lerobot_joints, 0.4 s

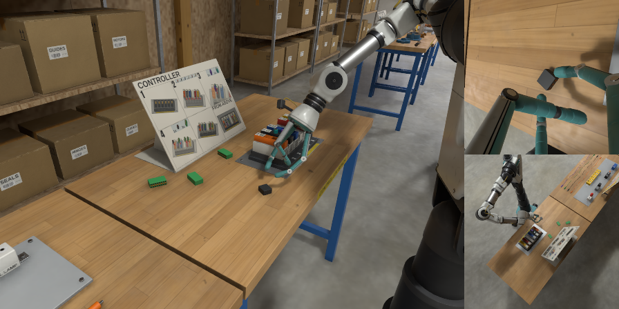R joints 55 99 -96 124 -87 17 -32, 363 -293 927, 45 42 -79, -58 -54 -62, 58, tips 0 53 154, 23 13 199, -23 13 199. Torso joints 455. Base. Camera 288 504 1398, 20 -86 -48, -97 -24 2
{"j1.pos": 54.8, "j2.pos": 99.1, "j3.pos": -96.0, "j4.pos": 123.6, "j5.pos": -86.9, "j6.pos": 17.4, "j7.pos": -32.5, "grip.pos": 33, "thumb_x.pos": 0.0, "thumb_y.pos": 53.1, "thumb_z.pos": 153.9, "index_x.pos": 23.0, "index_y.pos": 13.2, "index_z.pos": 199.1, "middle_x.pos": -23.2, "middle_y.pos": 13.1, "middle_z.pos": 199.4, "t1.pos": 454.5, "forward.pos": 0.0, "left.pos": 0.0, "turn_left.pos": 0.0}

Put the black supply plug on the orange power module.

{"j1.pos": 53.8, "j2.pos": 92.8, "j3.pos": -96.2, "j4.pos": 122.0, "j5.pos": -104.4, "j6.pos": 16.6, "j7.pos": -13.8, "grip.pos": 33, "thumb_x.pos": 0.0, "thumb_y.pos": 53.4, "thumb_z.pos": 153.5, "index_x.pos": 23.2, "index_y.pos": 13.2, "index_z.pos": 199.0, "middle_x.pos": -23.4, "middle_y.pos": 13.0, "middle_z.pos": 199.4, "t1.pos": 454.5, "forward.pos": -0.1, "left.pos": -0.1, "turn_left.pos": 0.0}
